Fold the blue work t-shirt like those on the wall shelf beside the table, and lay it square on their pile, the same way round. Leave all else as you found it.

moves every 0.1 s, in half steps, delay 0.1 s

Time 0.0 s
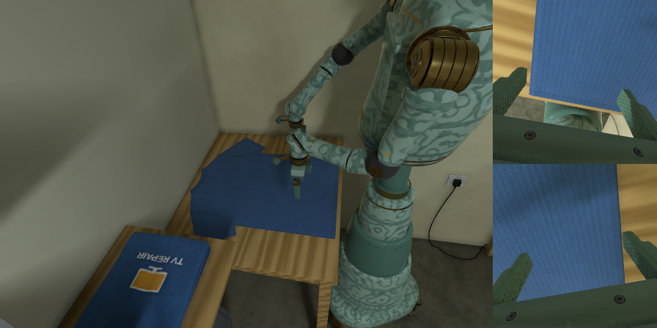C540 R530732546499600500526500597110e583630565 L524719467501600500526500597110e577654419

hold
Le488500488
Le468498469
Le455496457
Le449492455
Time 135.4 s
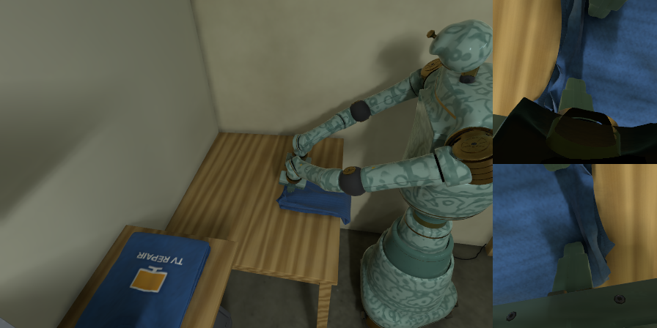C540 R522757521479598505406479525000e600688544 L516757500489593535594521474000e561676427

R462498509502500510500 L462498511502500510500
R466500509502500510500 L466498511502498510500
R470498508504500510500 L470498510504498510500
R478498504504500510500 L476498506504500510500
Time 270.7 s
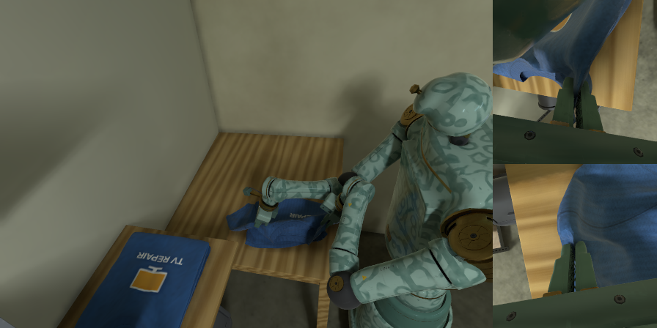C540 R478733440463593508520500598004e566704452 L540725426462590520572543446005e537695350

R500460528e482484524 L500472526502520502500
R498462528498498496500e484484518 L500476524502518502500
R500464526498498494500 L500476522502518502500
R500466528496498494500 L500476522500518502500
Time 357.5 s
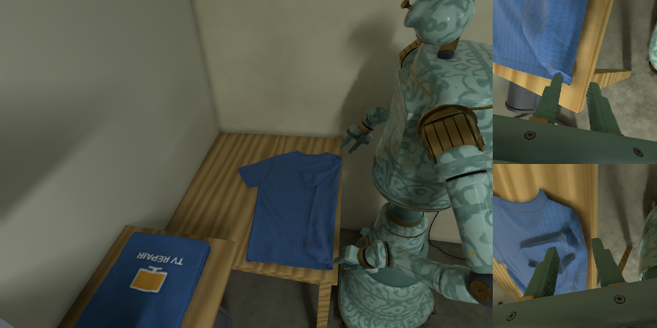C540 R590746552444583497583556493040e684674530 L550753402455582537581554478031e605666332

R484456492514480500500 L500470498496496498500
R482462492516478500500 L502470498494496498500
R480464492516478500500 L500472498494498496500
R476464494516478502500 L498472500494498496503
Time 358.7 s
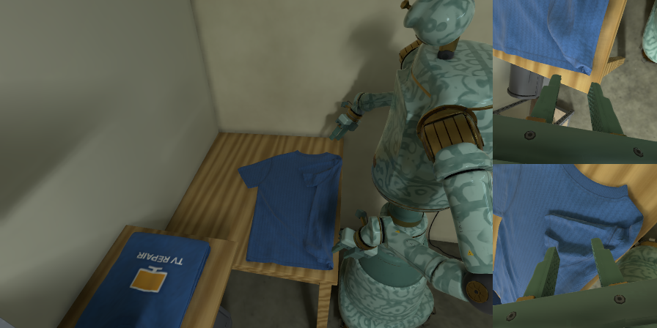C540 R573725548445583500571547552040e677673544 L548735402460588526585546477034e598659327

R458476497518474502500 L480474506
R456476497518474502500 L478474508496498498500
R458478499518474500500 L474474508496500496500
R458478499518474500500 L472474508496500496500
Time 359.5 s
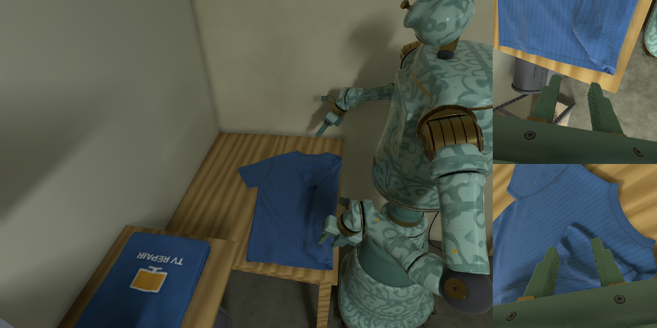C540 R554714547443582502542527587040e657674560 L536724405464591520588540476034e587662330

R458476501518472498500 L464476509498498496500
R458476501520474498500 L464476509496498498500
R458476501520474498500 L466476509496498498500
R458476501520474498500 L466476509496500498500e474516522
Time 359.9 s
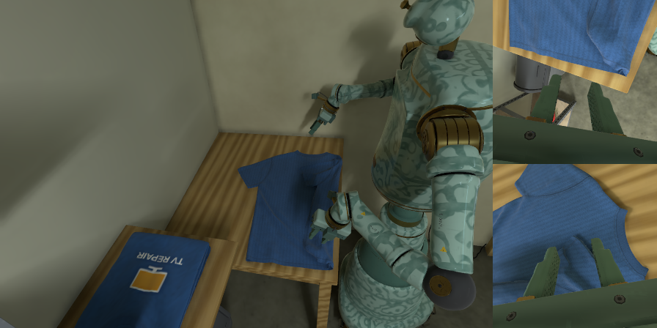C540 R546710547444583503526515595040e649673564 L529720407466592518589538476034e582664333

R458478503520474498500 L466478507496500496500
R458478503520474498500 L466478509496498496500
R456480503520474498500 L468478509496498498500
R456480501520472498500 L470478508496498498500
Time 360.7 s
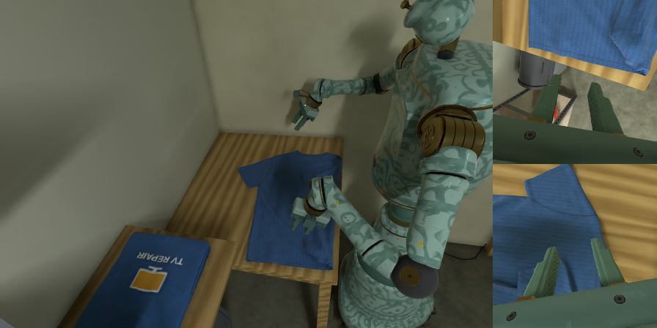C540 R527701549445583506485484598040e625670568 L515710411470595513591532475034e568668342

R460484503520474498500 L472480510498500498500
R462486503520474498500 L472480510498498496500
R462488503518474498500 L472480510498498496500
R462488503518474496500 L472480512498500498500
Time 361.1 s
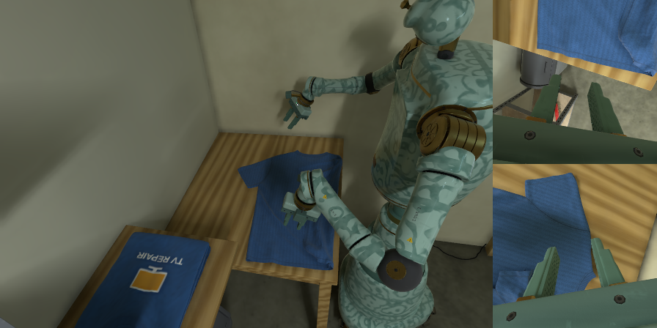C540 R520699550445583507469471591040e618669568 L510707412472595512592530476034e563668345

R464488503516476496500 L472482512496500498500
R464488503516476494500 L474482512
R466488503516476494500 L474482512498500498500
R466488503516476494500 L474484512498500496500
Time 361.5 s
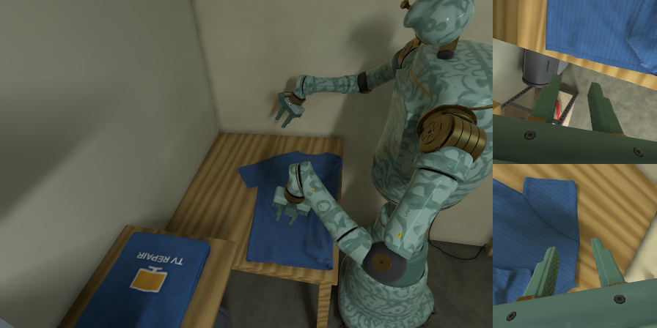C540 R511696551447584508452462579040e610667567 L504703415474596510593528475034e557667350

R466490503516476494500 L474484512e476500528
R468490505516476492500 L474484512498500498500
R470490504514476492500 L474486512498500498500
R470492504514478494500 L476486512498500498500
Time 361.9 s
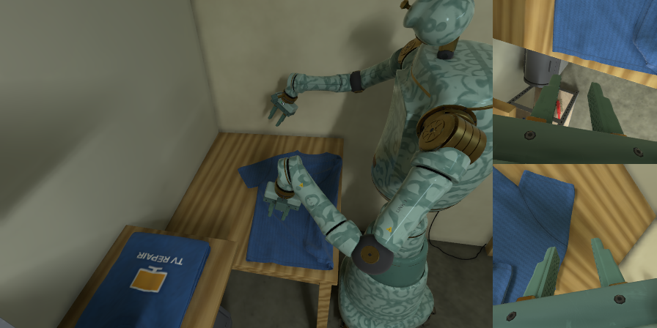C540 R504694551450586508437457564040e601664566 L498700418476597508593525475034e551666356

R470494504514478494500 L476486512498500498500
R470492504514478494500 L476486512
R472492506514478494500 L476486512498498498500
R472494504514480496500 L478486512
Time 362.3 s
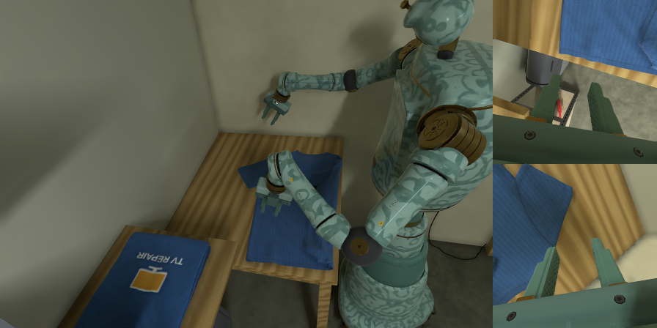C540 R498693552453587509425454548040e594661564 L492697420478597507594523475034e546664360

R474494504514480496500 L478486512498500498500
R476494504512480494500 L478488512
R476496504512482494500 L478490512498500498500
R480496502510486496500 L484492508
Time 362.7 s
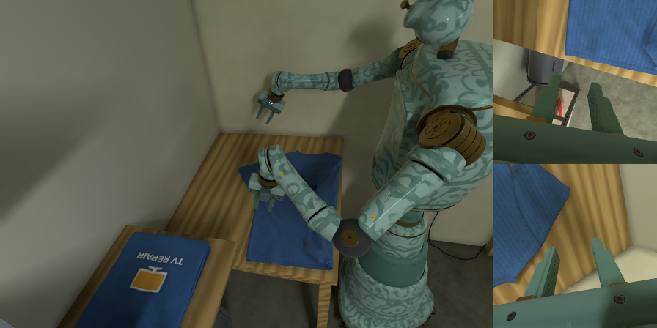C540 R492692553455588511417454532040e588658561 L487695423480598506594521475034e542662365

hold
hold
hold
L500498500
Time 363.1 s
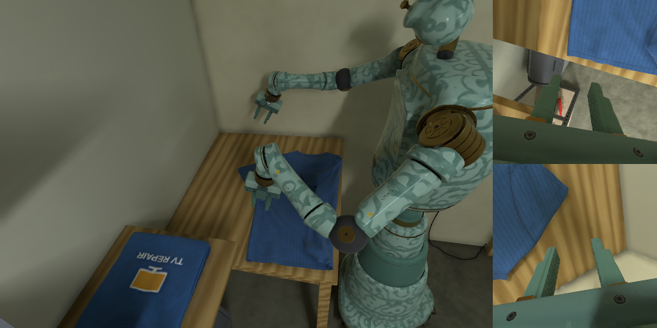C540 R490692553455589512416454527040e585657560 L486694423480598505595520475034e540661367

R500500500 L500500500
R500506500 L500506500
R502518500e500520500 L500518500e492502488
R502530500e500536502 L500530500e486506482
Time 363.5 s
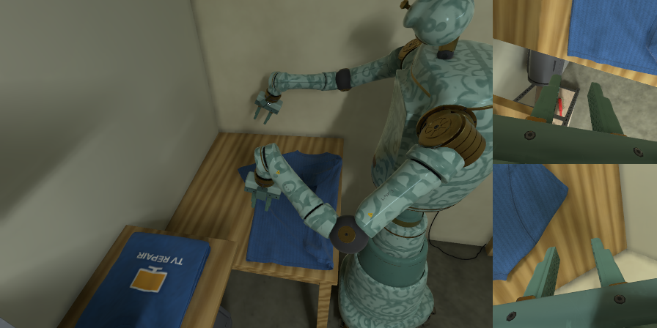C540 R490692553455589512416454527040e585657560 L486695423480598505595520475034e541662367

R500542500e498544504 L502542498500500498500e486518482
R498548500e498546504 L500548498e490526486
R500554500e500548504 L500554500e492532488
R502550500e500548506 L502550500e492534490
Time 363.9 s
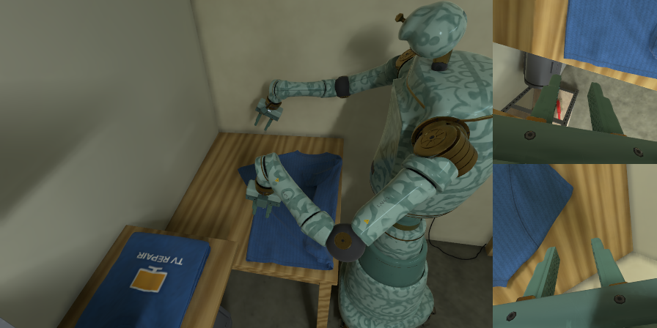C540 R490702553455589512416454527040e585666560 L486705423481598505595520475034e538665364

R502546500e498546506 L502544500e492534492
R500540500e498544506 L500540500e492532492
R500540500e498542506 L500540500e492532492
R500540500e498542506 L500542500e492534494
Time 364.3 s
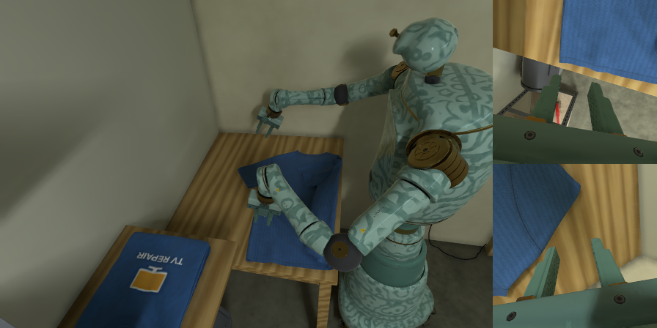C540 R490713553455588512416453527040e585678562 L486716423481598505595520475034e536674362

R502540500e498544506 L502542500e492534494
R500540500e498542506 L500540500e492534492
R500538500e496540508 L500536498e490532492
R502540500e496542508 L502540498e490534492
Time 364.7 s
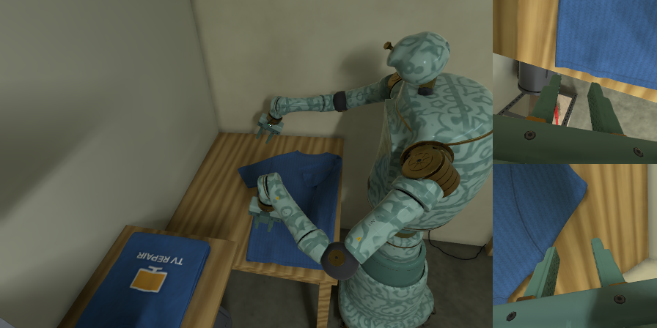C540 R490721553455589512416453527040e585685563 L486724423481598505595520475034e535679361

R502542500e498544508 L502542500e490534494
R502542500e498544508 L502542500e490534494
R500538500e496542508 L500538500e490532494
R500536500e496540510 L500536500e488530494
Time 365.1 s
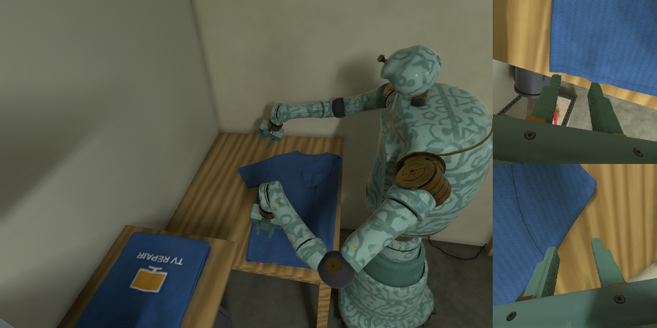C540 R490730553455589512416454527040e584694565 L486733423481598505595520475034e533687359

R500532500e496538512 L500532500e488528492
R502524500e494534514 L502526498e486524490
Re496518510 Le490508492
hold
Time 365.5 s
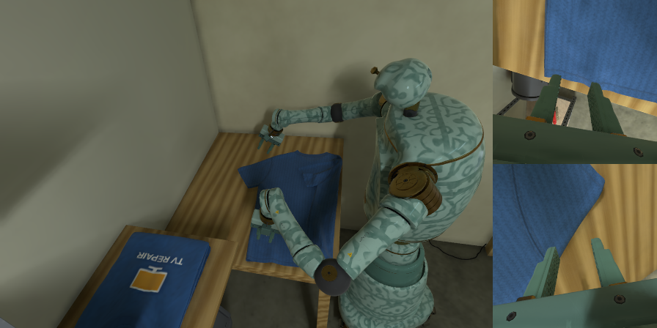C540 R490736553455589512416454527040e583702567 L486739423481598505595520474034e530692357

hold
hold
hold
hold
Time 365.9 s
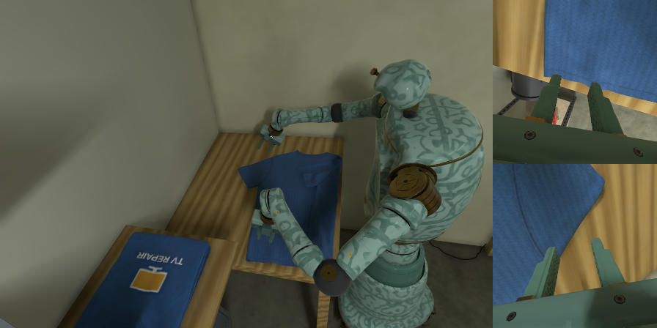C540 R490736553455588512416453527040e583703568 L486739423481598505595520474034e530692357

B502501500
B506505500
B512509500
B516512500
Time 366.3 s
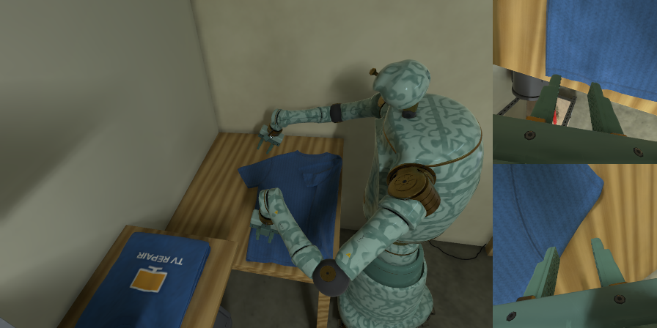C540 R489736553455588512416453527040e582703567 L484738423481598505595520474034e529692356

B517513500
B515512500
B511508500
hold
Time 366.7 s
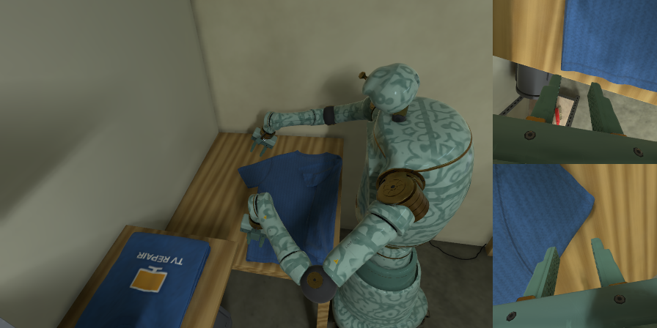C540 R480736549455589512416454527040e573703564 L475739419481598505595520474034e520692353

hold
hold
hold
hold
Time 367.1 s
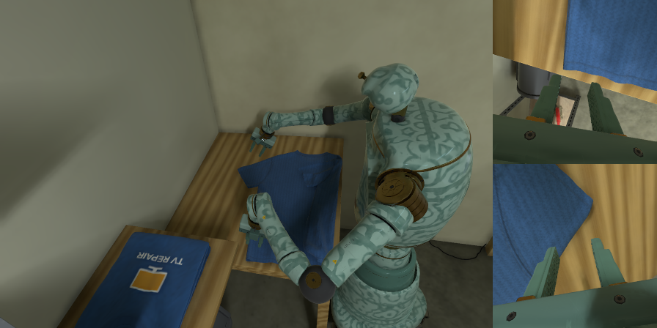C540 R480736549455588512416453527040e573703564 L476739419481598505595520474034e520692353

hold
hold
R492504498500500498500 L500506502
R482510496500498496500 L500516502500500498500
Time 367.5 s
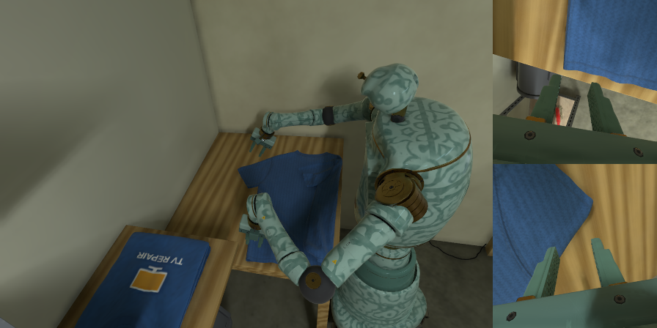C540 R479736549456589512415454527040e572703563 L475739419481598505595520474034e520693353

R476514494500498494500 L498522502498500496500
R476514496498498494500 L498522502498500496500
R478516496498498494500 L498522504
R478518496500498496500 L498522504500500498500
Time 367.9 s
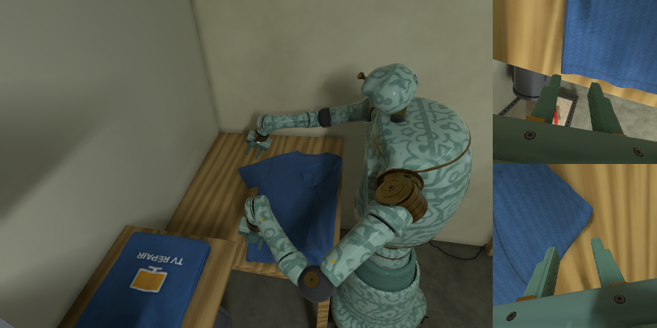C540 R475739549459591511413458526040e568702560 L475744420483599504595517474034e520694354

R478522496500498494500 L498522504500500496500
R480522498500498494500 L498524502498500496500
R482522498500498494500 L496524502498500496500
R484524498500498494500 L496524502500500496500
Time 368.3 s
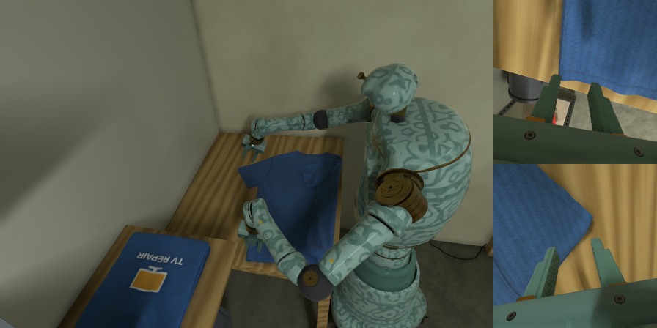C540 R470744548463592510411462525040e562702555 L474749420486599503596514474034e519696356

R484524498498500494500 L496524502500500496500
R486524500498500496500 L496524502498500496500
R488524500498500496500 L496522502
R490524500500500496500 L496520500500500498500
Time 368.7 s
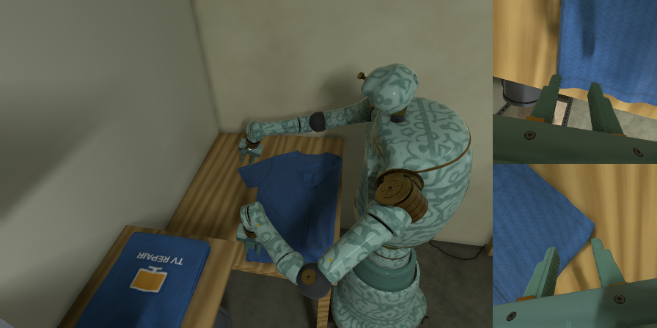C540 R466750548467594508409466525040e557701549 L473755421489599503596511474034e519699360

R492524500500500496500 L496518500500500496500
R494522498500500496500 L496516500
R496512500 L498510502
R500504500
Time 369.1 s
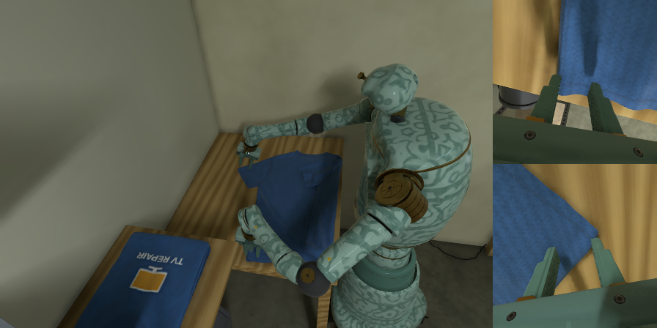C540 R465755548470595508408469525040e554700546 L472758421491600503596509474034e519700361

R502498500500500500500 L500498500500500500500
hold
hold
hold
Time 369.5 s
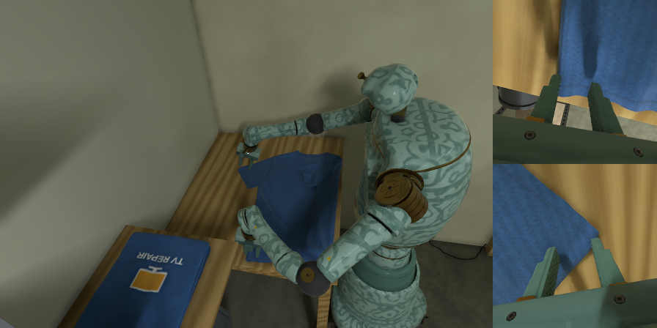C540 R465755548470595508408469525040e554700546 L472758421491600503596509474034e519700361

R500502500 L502502500
R500504500 L500504500
R500504500 L500506500
R500504502 L500506500
R500506502 L502506500
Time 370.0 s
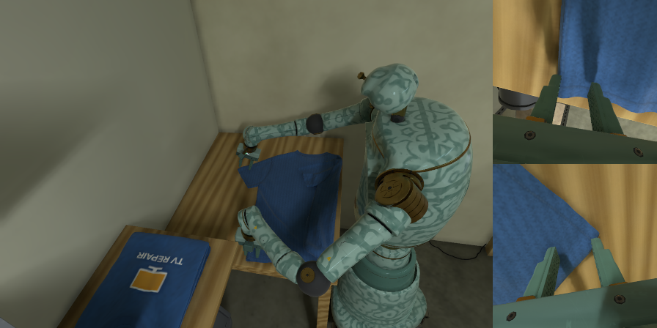C540 R464755548470595508408469525040e554700545 L472759421491600503596509474034e519701362

R498504500 L502506500
R498504500 L500506500
R498504500 L500504500
R500504500 L500504500
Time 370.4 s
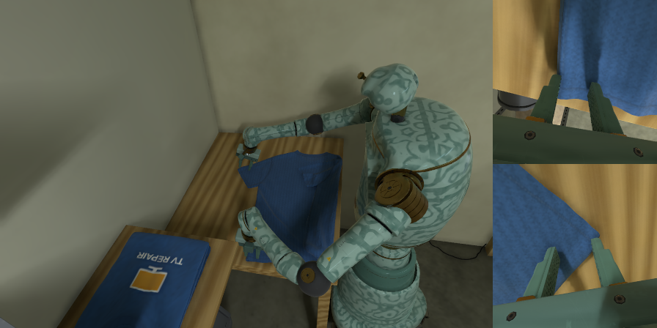C540 R464757548470595508408469525040e553700544 L472761421491600503596509474034e520701362

R500504498 L500506500
R500506500 L500506500
R498506500 L502506500
R498504500 L502506500
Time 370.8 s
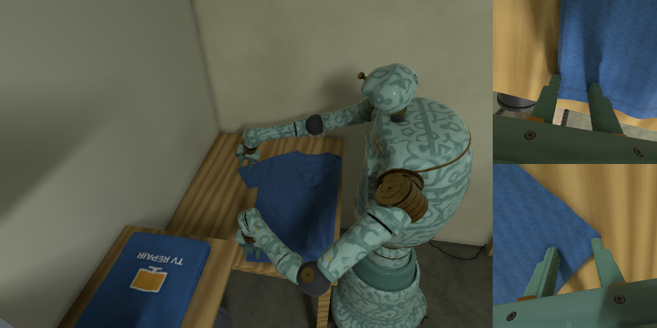C540 R464758548470595508408469525040e553700544 L472762421491600503596509474034e520702362

R498502500 L500506500
R500504500
R500506502
R498506502
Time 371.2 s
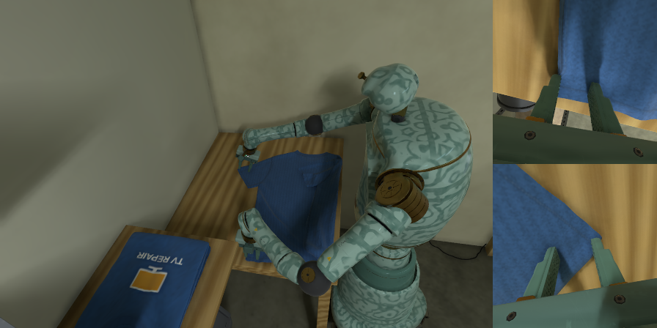C540 R463759548470595508408469525040e552700543 L472762421491600502596509474034e520702363

hold
hold
R500506500 L500506500
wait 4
R500506500500500500497 L502506500500500500497
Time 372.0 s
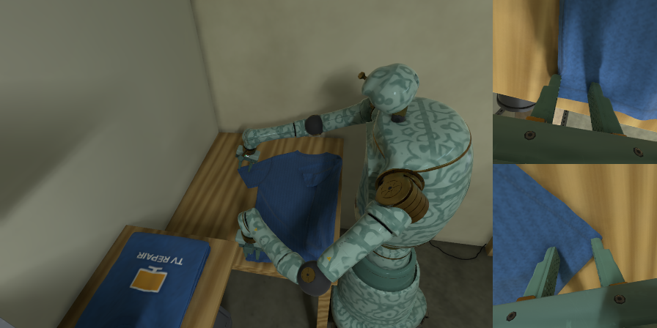C540 R463759548470595508408469525040e552699542 L472762421492600502596509474034e520702363

R502506500
R504506500500500500496 L504506498500500500495
R504506500
R504506498500500502497 L504504498500500500497
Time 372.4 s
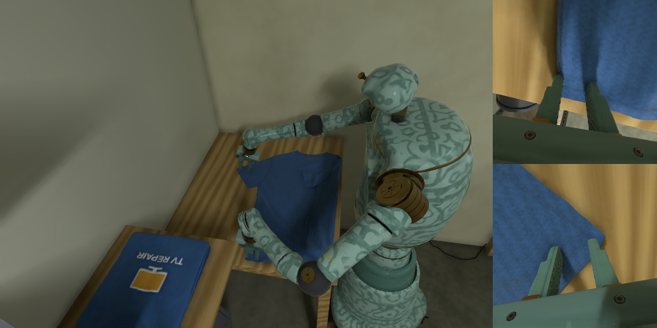C540 R464759548471595508408469525032e552700543 L472762421492600502596509474027e520702362

R506508498 L504506498
R506508500500500500496 L504506498500500500497
R506508500 L504506498
R504508500500500500497 L504506498500500502497
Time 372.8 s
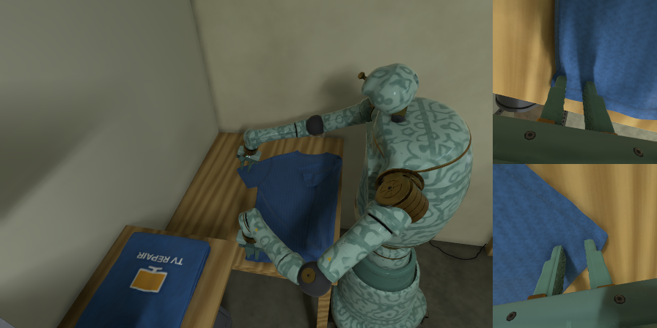C540 R464759548470595508408469525025e553701544 L473762421492600502596508474021e520702362

R506508498
R506508498500500500497 L504506498500500500497
R506510500 L506506498
R504508500500500498496
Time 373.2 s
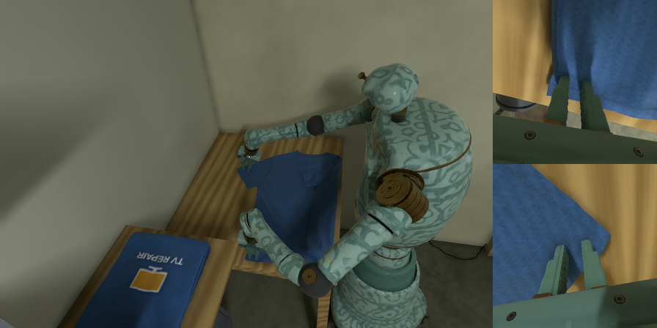C540 R465760547470595508408469525018e554702544 L473762421491600502596509474014e520702361

R506510498 L504506498
R506508498500500500487 L506506498500500500493
R510508498 L508506498500500500493
R506506500 L506506498500500500495
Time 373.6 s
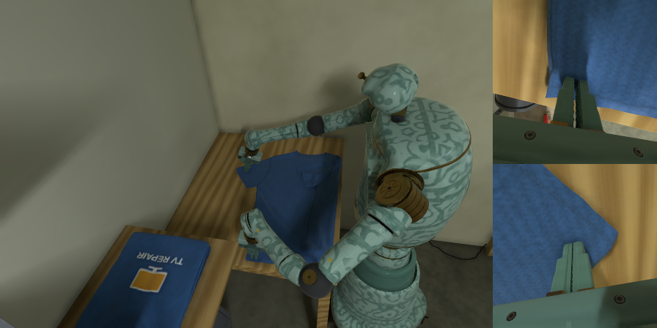C540 R466760547470595508408469525000e555702545 L474762421491600503596509474004e521702361

R504506500
R502508500
L502506498
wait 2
R506490500498508500510 L502502498498500498510
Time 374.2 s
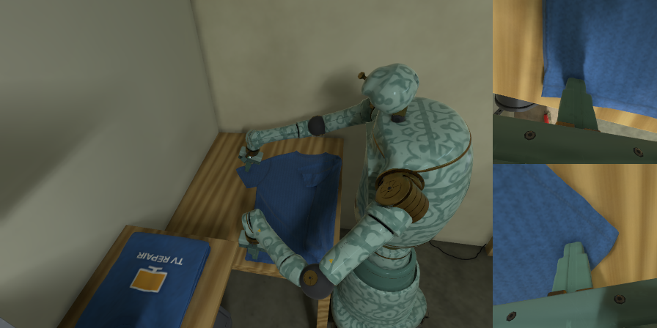C540 R466760547469595508408468525000e555703545 L475763420491600503596509474000e521702360

R508474500496516502514 L502498498498500498507
R506464500494522506500 L502494500
R506466498494522506503 L502490500500498498500
R506478498492522506500 L500486500500498498505
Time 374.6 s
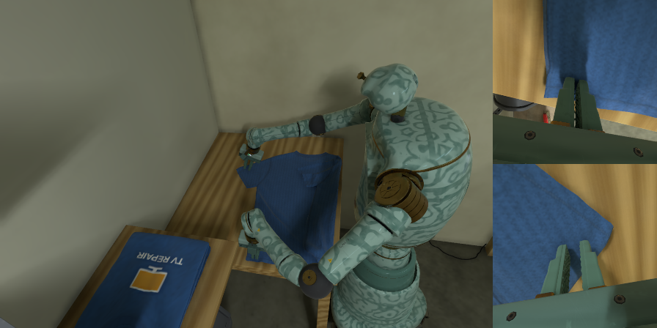C540 R467756547468595509412467534014e557703548 L475762420492600502596508474004e521702360

R502492500492522504503 L500488500500500498506
R500498500492524504500 L500488500500500498500
R500496500492526506503 L500488498498500498503
R502496500490526506500 L502490500498500498500
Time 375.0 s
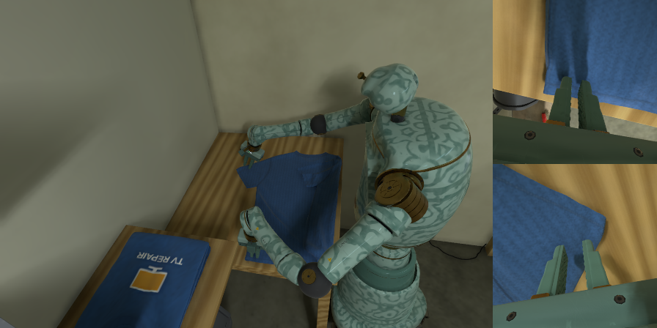C540 R468753547467594509420467550020e559704549 L475760420494600502596507474010e520701361

R502498502490524506504 L502490502500500498504
R500498500490526506500 L500492500500500496500
R500498500490526506503 L500492498500500496506
R500498498490526506500 L500494500498500496500
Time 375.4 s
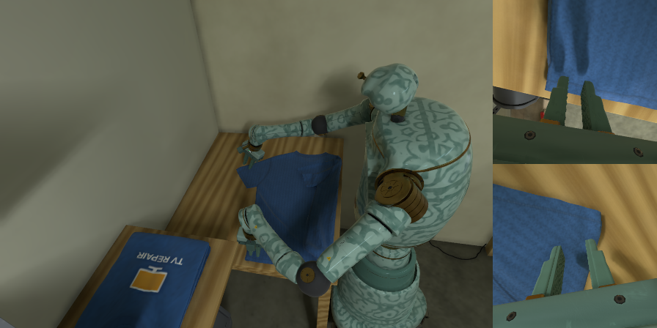C540 R468753547464593508433468567027e560705549 L475758420496600501597505474017e519700361

R500498500490526506503 L500492502498500496505
R500498500490528506500 L500492502
R500498500490528506503 L500494500500500498506
R500498500490528506500 L500496500500500496500
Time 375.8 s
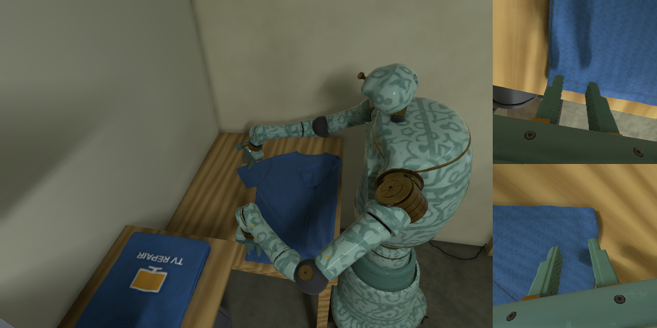C540 R468753547462592509449471581033e561707549 L474756421498600500597502474028e518699362

R498498500490528508503 L498494502498500496505
R498498500490526508500 L498494502498500496500
R500498500490526506504 L498496502498500496506
R500500500490526506500 L498498500500500496500
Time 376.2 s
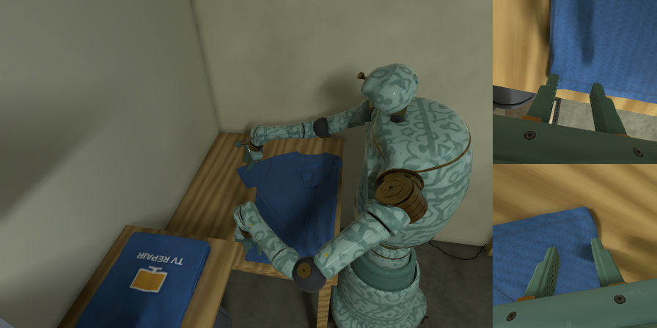C540 R467752547459591509468476592039e562708549 L474755421501600499597499474039e517698363

R498500500490526506503 L500498500500500496500
R498500500492526506500
R498498500492526506500 L500500500
R498500500490526506500 L500504500
